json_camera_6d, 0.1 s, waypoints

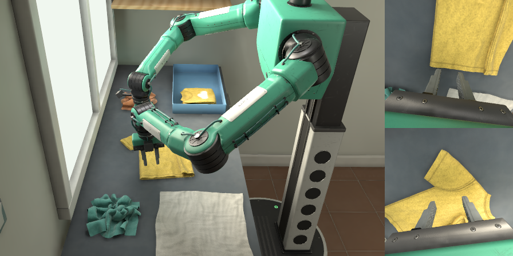R -204 -7 1646, 1 83 56, 7 -56 83, 56. L -153 124 1471, 6 83 55, 99 -13 8, 34. Base. Camera 1782, 3 -83 -55
{"right": {"position": [-0.204, -0.007, 1.646], "rotation": [-0.997, -0.033, 0.065, 0.072, -0.556, 0.828], "gripper": 0.056}, "left": {"position": [-0.153, 0.124, 1.471], "rotation": [-0.135, -0.543, 0.829, 0.989, -0.125, 0.079], "gripper": 0.034}, "base": [0.000, 0.000, 0.000]}

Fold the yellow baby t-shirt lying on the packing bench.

{"right": {"position": [-0.167, -0.012, 1.648], "rotation": [-0.946, -0.192, 0.261, 0.324, -0.524, 0.788], "gripper": 0.056}, "left": {"position": [-0.154, 0.125, 1.470], "rotation": [-0.135, -0.547, 0.826, 0.988, -0.133, 0.073], "gripper": 0.034}, "base": [0.001, 0.000, 0.000]}
